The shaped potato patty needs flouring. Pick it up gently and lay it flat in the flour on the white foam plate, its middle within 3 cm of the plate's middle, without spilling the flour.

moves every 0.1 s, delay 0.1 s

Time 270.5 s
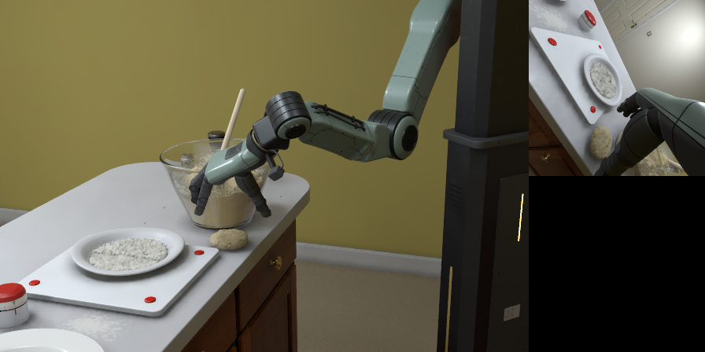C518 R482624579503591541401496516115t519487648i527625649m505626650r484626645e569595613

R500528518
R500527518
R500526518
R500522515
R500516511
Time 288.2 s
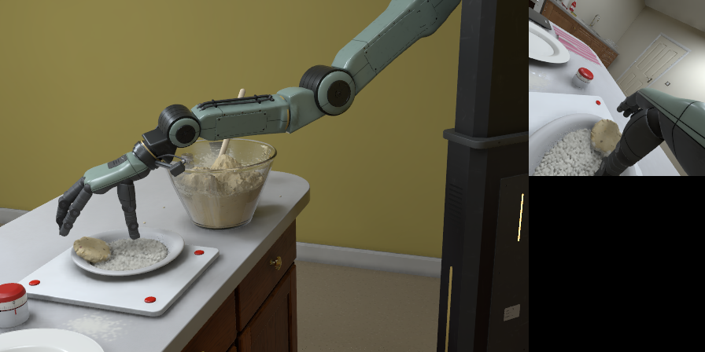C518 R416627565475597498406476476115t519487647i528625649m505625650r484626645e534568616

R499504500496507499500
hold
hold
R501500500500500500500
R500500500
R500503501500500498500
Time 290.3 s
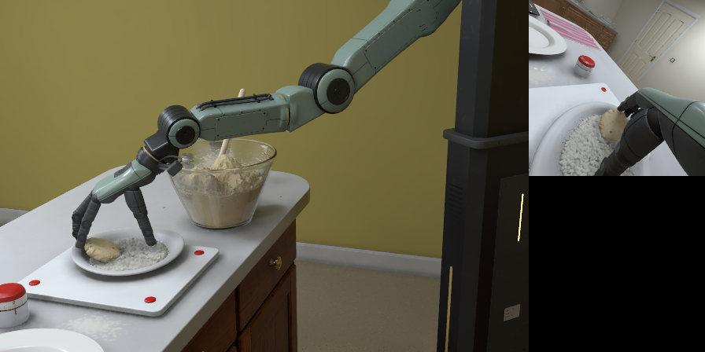C518 R425634567494600499402494483115t519487648i527626649m505625650r484626645e534568616

R507502501501500494500
R507502501501500493500i500499500
R507500501501500492500
R508499502501500493500
R507498502501500494500
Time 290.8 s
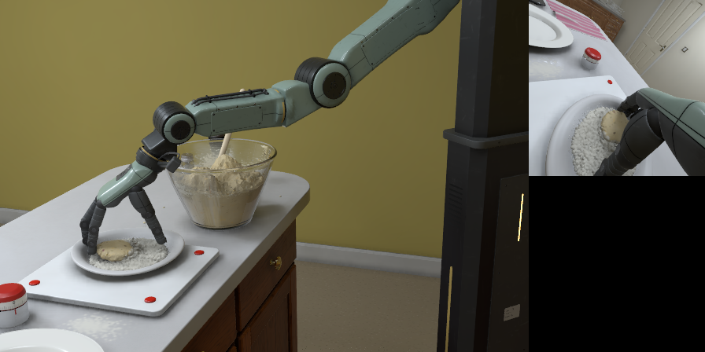C518 R429634568506600501402506483115t519487647i527625648m505625650r484626645e531564615

R507498501501500494500i501497501
R506496501501500496500i500498501
R506498501500500497500i500500501
R505500501500500498500
Ri500501500
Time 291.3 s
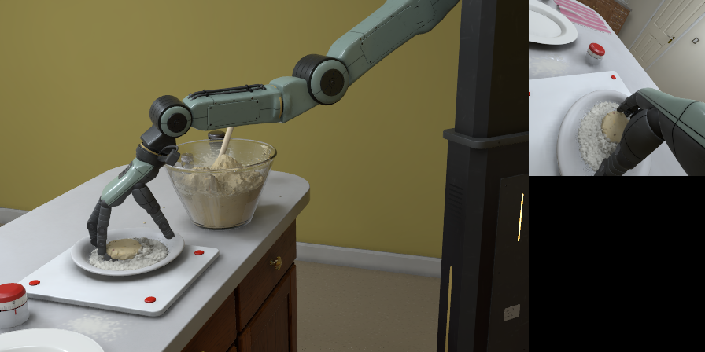C518 R433633568513599502402514483115t519487647i527624649m505625650r484626645e531563615

hold
hold
hold
hold
hold
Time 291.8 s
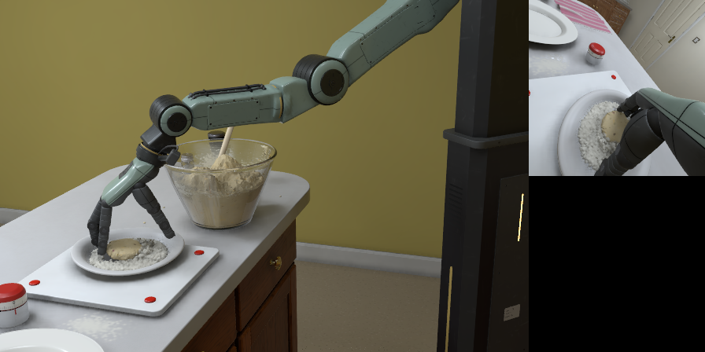C518 R433633568514599502402514483115t519487648i527625649m505625650r484626645e531563615

hold
hold
hold
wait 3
R499496500
R497490500
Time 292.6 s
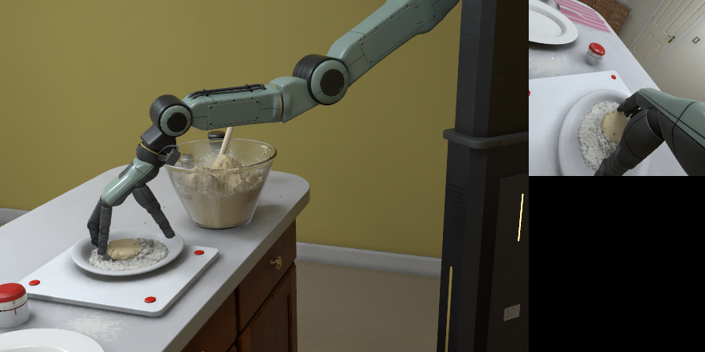C518 R433633568514599502402514483115t519487648i527625649m505625650r484626645e531563615

R498482500500500501500
R500477500500500502500
R504470501500500503500
R507463501499500504500
R512462502499500504500
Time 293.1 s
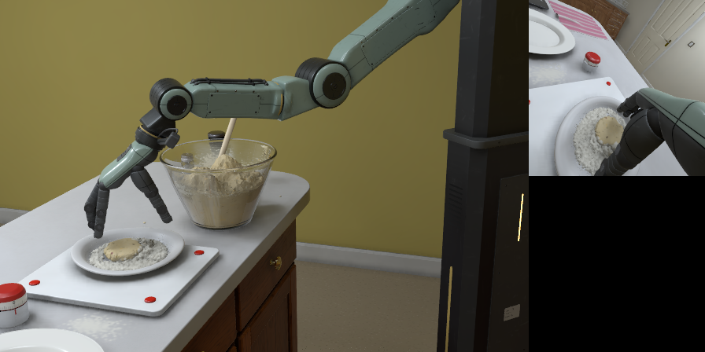C518 R433620569509600502402510483115t519487647i527625649m505625650r484626645e534568616

R516463502500500503500
R516468502500500502500
R513476502500499502500
R507488501
R502496500
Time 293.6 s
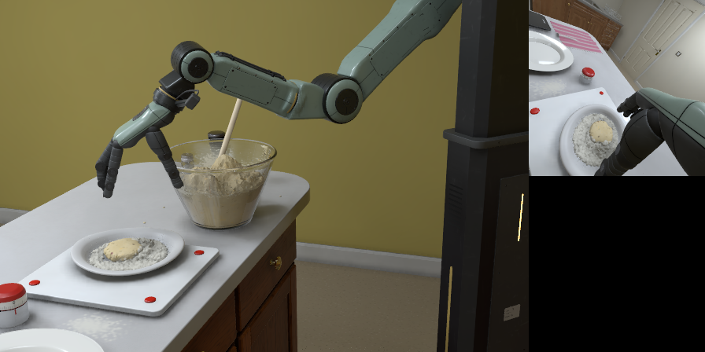C518 R439604570503600501402503482115t519487647i527625649m505625650r484626645e539574617

hold
hold
hold
hold
hold
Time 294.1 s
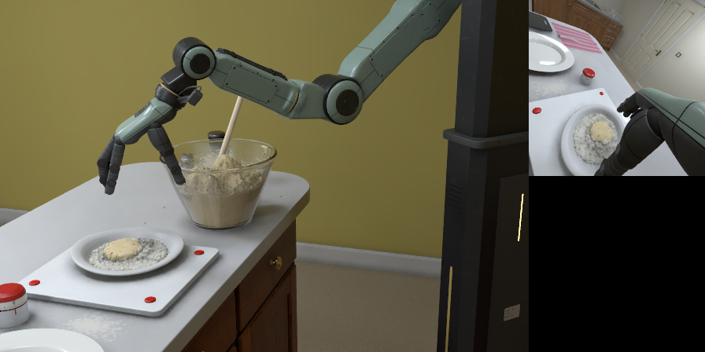C518 R440603570504600501402504482115t519487647i527625649m505625650r484626645e539574617

hold
hold
hold
hold
hold
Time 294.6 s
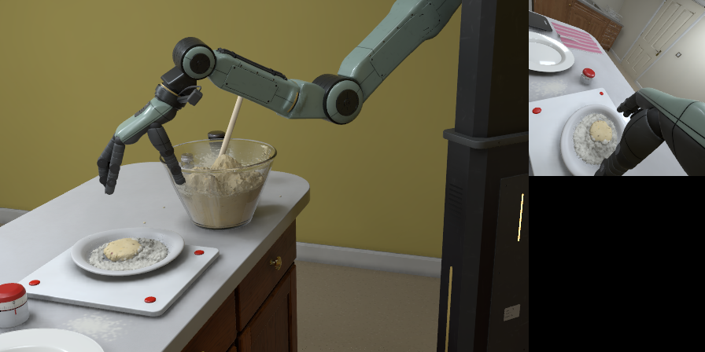C518 R440603570504600501402504482115t519487647i527625649m505625650r484626645e538574617

hold
hold
hold
hold
hold
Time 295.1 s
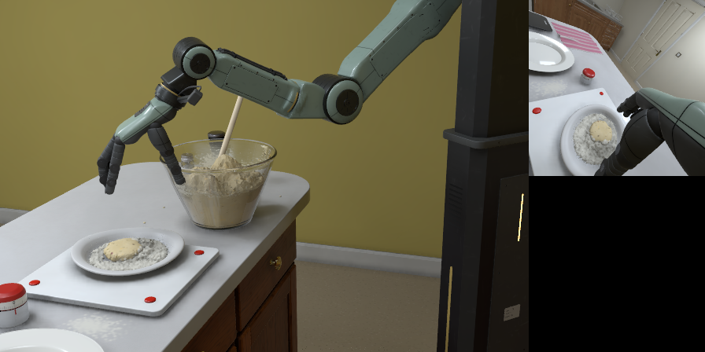C518 R440603570504600501402504482115t519487647i527625649m505625650r484626645e538574617

hold
hold
hold
hold
hold
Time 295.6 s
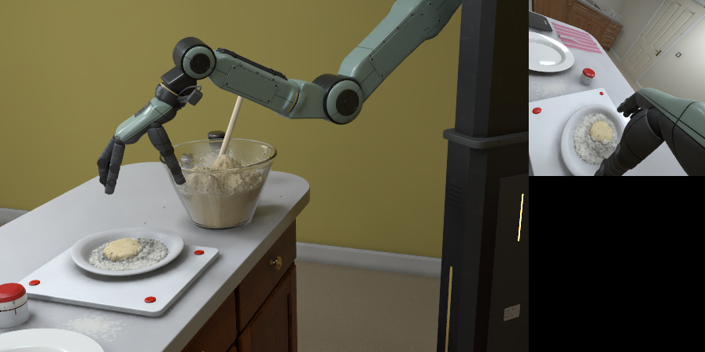C518 R440603570504600501402504482115t519487647i527625649m505625650r484626645e538574617

done
